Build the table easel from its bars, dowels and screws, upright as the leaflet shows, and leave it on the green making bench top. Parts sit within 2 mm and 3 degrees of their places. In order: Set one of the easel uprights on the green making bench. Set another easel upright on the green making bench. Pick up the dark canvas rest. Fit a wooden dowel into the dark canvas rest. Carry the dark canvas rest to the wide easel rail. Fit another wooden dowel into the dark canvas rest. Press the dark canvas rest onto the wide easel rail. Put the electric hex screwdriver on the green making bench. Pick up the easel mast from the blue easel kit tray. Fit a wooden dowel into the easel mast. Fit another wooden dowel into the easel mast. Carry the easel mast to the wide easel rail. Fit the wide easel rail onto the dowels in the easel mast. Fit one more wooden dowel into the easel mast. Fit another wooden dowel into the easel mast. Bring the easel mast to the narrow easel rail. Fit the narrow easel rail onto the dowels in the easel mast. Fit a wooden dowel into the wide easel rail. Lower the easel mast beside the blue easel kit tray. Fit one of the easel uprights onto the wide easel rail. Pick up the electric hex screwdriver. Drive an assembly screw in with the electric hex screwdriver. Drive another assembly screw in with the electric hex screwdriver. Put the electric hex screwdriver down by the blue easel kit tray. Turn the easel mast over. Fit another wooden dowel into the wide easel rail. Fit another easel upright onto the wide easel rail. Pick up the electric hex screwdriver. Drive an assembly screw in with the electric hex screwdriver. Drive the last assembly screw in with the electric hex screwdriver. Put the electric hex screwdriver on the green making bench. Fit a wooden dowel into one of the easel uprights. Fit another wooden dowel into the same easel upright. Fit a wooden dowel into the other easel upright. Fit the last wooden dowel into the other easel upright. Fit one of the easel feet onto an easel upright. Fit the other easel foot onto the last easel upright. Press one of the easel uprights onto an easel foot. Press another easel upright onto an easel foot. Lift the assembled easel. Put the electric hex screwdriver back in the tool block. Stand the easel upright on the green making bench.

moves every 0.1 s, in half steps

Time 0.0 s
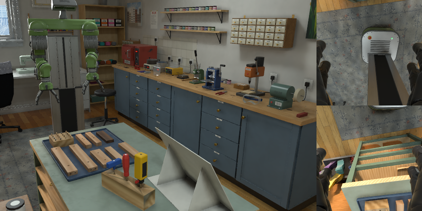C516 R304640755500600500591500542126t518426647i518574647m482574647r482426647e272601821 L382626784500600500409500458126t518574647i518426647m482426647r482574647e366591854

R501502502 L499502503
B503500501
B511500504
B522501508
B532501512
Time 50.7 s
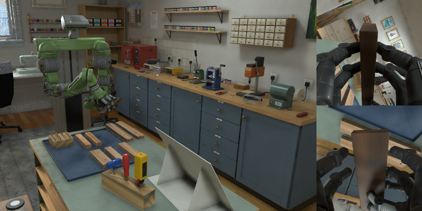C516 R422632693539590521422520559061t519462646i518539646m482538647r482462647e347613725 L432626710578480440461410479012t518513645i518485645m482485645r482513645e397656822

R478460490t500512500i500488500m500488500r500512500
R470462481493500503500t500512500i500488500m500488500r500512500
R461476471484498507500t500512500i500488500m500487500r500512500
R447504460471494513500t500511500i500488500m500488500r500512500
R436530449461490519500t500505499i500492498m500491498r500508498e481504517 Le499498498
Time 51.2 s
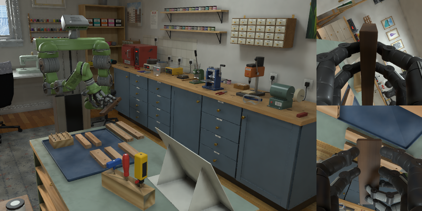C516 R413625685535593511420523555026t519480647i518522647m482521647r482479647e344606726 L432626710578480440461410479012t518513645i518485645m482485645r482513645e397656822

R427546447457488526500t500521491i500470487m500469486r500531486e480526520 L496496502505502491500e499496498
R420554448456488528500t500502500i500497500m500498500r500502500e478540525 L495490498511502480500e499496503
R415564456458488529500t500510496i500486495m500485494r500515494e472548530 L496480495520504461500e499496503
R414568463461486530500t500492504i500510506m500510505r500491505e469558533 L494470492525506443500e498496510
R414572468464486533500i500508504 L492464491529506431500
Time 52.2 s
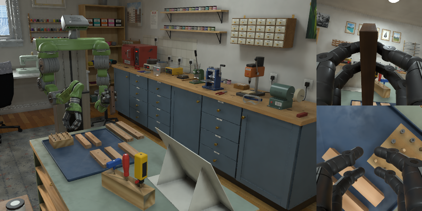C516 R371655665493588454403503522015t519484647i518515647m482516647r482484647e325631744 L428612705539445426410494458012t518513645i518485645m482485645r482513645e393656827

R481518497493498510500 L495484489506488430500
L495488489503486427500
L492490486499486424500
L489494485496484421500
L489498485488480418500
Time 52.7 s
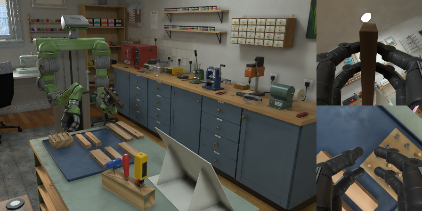C516 R369657664489587451402500521016t519484647i518515647m482516647r482484647e324632745 L426608702506431427432550446012t519513645i518485645m482485645r482513645e392658818

L490504487482478418500
L490506487478478420500
L491508484473478422500
L491512484465476426500
L492516486460476428500
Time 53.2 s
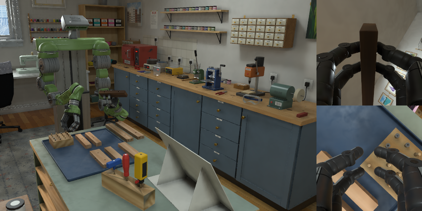C516 R369657664489587451402500521016t519484647i518515647m482516647r482484647e324632745 L424610698469426440491565425012t519513645i518485645m482485645r482513645e402658800

L490518487457478432500
L490516487455480437500
L492514491458482449500
L495508493469488463500
L495504498482494479500
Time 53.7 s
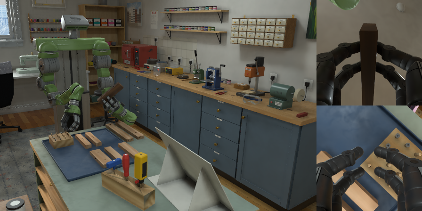C516 R369658664489587451402500521016t519484647i518515647m482516647r482484647e324632745 L421615694442431457531530410012t519513645i518485645m482485645r482513645e414652784

L496500502492498491500
hold
hold
hold
hold
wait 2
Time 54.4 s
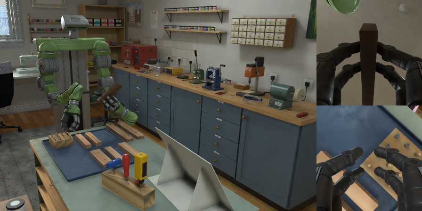C516 R369657664489587451402500521016t519484647i518515647m482516647r482484647e324632745 L421615694439432459532525409012t519513645i518485645m482485645r482513645e415652783

R499504503
hold
R498502501
hold
Li500555446m500556444
R498506501
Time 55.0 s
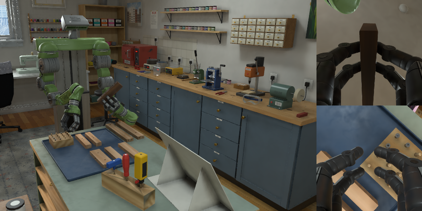C516 R369658664489587451402500521016t519484647i518515647m482516647r482484647e324632745 L421615695439432459532525409012t519513645i518485645m482485645r482513645e415652783

R498512496
R497520493
R498528490
R497530493
R499528498
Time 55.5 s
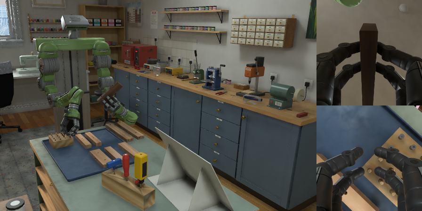C516 R369664662489587452402500521016t519484647i518515647m482516647r482484647e324634745 L421615694439432459532525409012t519513645i518485645m482485645r482513645e415652783

R498520501
R499514503497498499500
R499508503
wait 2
Rt500502500i500497500m500498500r500502500
Rt500505500i500495500m500495500r500505500
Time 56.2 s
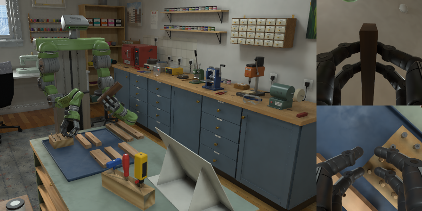C516 R369666662490586450402500520015t519484647i518515647m482516647r482484647e323635746 L421615695439432459532525409012t519513645i518485645m482485645r482513645e415652783

Ri500495500
Rt500505500i500494500m500495500r500505500
Rt500505500i500494500m500495500r500505500
Rt500505500i500494500m500495500r500505500
Rt499505500m500499500r500501500
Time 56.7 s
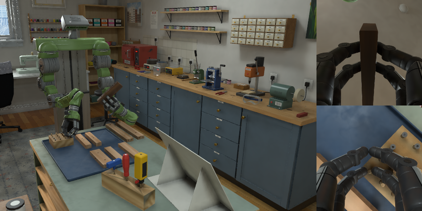C516 R369666662490586451402500520000t519493647i518507647m482511647r482490647e323635746 L421615695439432459532525409012t519513645i518485645m482485645r482513645e415652783

Rt499502499i500496498m500495498r500505498
Rt500502498i500495497m500494497r500506497
hold
hold
Rt500502499
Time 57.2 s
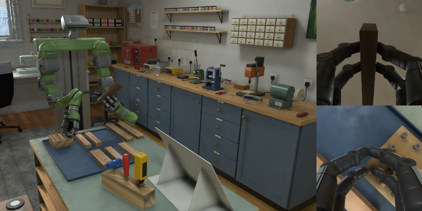C516 R369666662490586451402500520000t519493646i518506646m482510647r482490647e323635746 L421615695439432459532525409012t519513645i518485645m482485645r482513645e415652783

hold
hold
R498500501
R498494501
R498482501
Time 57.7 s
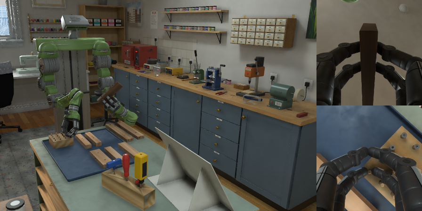C516 R369665662490586451402500520000t519493646i518505646m482510647r482490647e323635746 L421615694439432459532525409012t519513645i518485645m482485645r482513645e415652783

R498470501
R501456502502500499500
R505444502501500497500
R517432504502498490500 Lt500459470i500555445m500556443
R529426507506496484500
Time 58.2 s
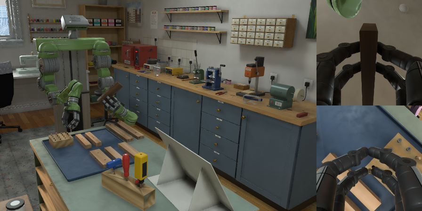C516 R371651663495588452402505519000t519493646i518505646m482510647r482490647e325630743 L421615695439432459532525409012t519513645i518485645m482485645r482513645e415652783

R543420509509494476500
R554416513511492471500
R557414516512490468500e527468466 Le501498497
R559414520512488467500e526470465
R559416524512486467500e523470468
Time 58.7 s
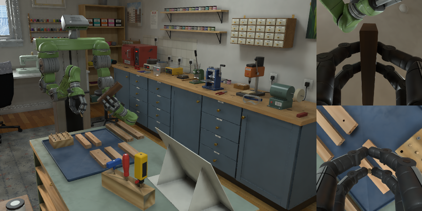C516 R387628667523590462405529513000t519493646i518505646m482510647r482490647e332622736 L421615694439432459532525409012t519513645i518485645m482485645r482513645e415651783

R559418529511484465500
R559422535512480462500
R558428542514476461500
R552436549512474462500
R546446556510472463500
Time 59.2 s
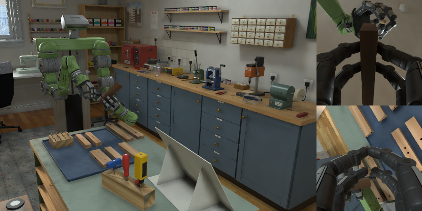C516 R403608678557579479419558499000t519493646i518505646m482510647r482490647e335618729 L421615694439432459532525409012t519513645i518485645m482485645r482513645e415651783

R533460551509476470500
R518476536506482480500
R509490520504490489500
R501498508502496495500
hold
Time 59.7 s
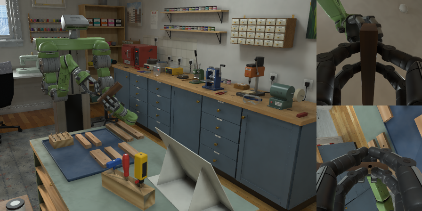C516 R408603685569572489427568493000t519493646i518505646m482510647r482490647e336620728 L421615695439432459532525409012t519513645i518485645m482485645r482513645e415651783

hold
R501502502502500499500
R501502502503500501500
Ri500497498
hold
hold
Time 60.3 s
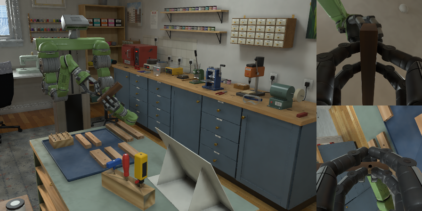C516 R408603685568572490427568494000t519493646i518506646m482510647r482490647e336620727 L421615694439432459532525409012t519513645i518485645m482485645r482513645e415651783

R503510503
R508516503498500501500i500496499
hold
R501504502
Ri500496498
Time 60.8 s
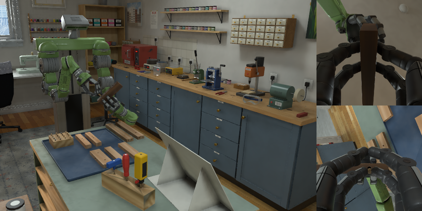C516 R409605685568573490427568494000t519493646i518506646m482510647r482490647e336621728 L421615695439432459532525409012t519513645i518485645m482485645r482513645e415651783

hold
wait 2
R500502500
R503504501
R503506503
R505508507
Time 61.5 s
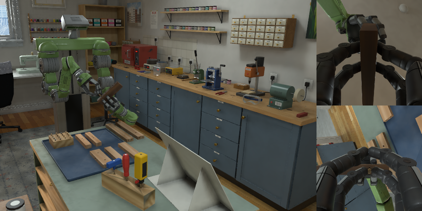C516 R410606685568573490427568494000t519493646i518506646m482510647r482490647e337622728 L421615694439432459532525409012t519513645i518485645m482485645r482513645e415651783

R506510508
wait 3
Ri500497498
Rt500499500i500500499m500497499r500503499
Rt500494500i500506500m500502499r500498499
Rt500492501i500509501m500505500r500494500
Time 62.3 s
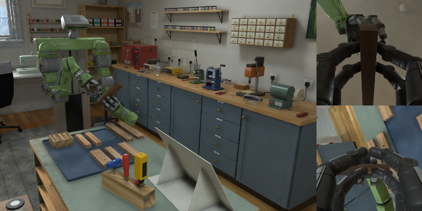C516 R411607685568573490427568494003t519489646i518508646m482511646r482489646e337622728 L421615695439432459532525409012t519513645i518485645m482485645r482513645e415651783

Ri500509501m500505500r500494500
Lt500459471i500555444r500446449
hold
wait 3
R496498500
R492494497 L498500501500502500500
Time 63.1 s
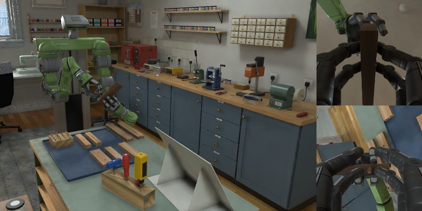C516 R411606685568573490427568494015t519485647i518516647m482516646r482484647e337622728 L421615695439432459532525409012t519513645i518485645m482485645r482513645e415651783

R485484491 L496496502506508504500
R477476486 L496488502512516508500
R466476482499502503500 L495476504524532516500
R458482479498504505500 L493466505536548522500
R452510480495508513500 L493462505544556526500
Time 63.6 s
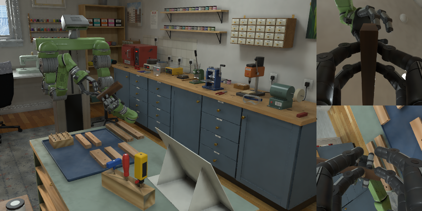C516 R404601681567574489426566494015t519485647i518516647m482516646r482484647e335618726 L420610695438432462507543410012t519513645i518485645m482485645r482513645e415651782

R447542484492512521500 L493462503547560527500
R447570488489514529500 L493470505549562527500
R445586489487516534500e485522540 L493478505549562527500
R445594489486518537500 L493490505551562526500
R445596489486520537500 L493498505551562526500
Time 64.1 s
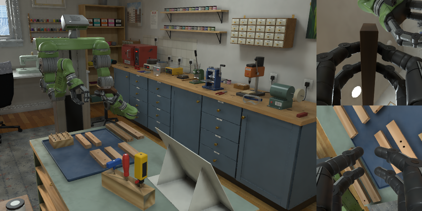C516 R389619676544586473411545499016t519485647i518516647m482516646r482484647e329622735 L419603696435432467451571450012t519513645i518485645m482485645r482514645e416649780

R445596489487518534500 L493508505550562524500
R443594490487518534500 L493518505552564523500
R443596490486518537500 L493528505552564523500
R445596489485518535500 L493534505553562521500
R449592489486518532500 L493538505549558518500
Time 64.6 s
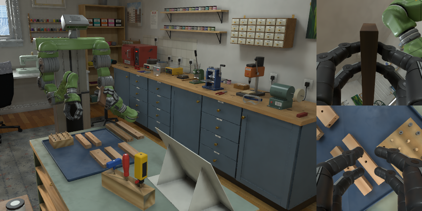C516 R373644672510590457402516511016t519485647i518516647m482516646r482484647e323632745 L417608697432432473427564522012t519513645i518485645m482485645r482514645e417648778

R454582490489516529500 L493538503544552516500
R464560494491512524500 L495530502533538512500
R477538497493508514500 L497518503520524506500
R489520500496504506500 L499508503510512502500
hold
